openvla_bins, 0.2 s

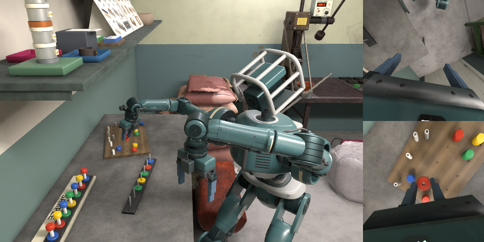R -297 84 1494, -29 78 55, 52 -35 78, 35. L 42 204 841, 0 92 40, 70 28 -66, 110. Base. Camera 752, 0 -92 -40

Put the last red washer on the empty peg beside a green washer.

137 142 94 129 121 124 68 128 128 128 128 128 128 255 128 128 128
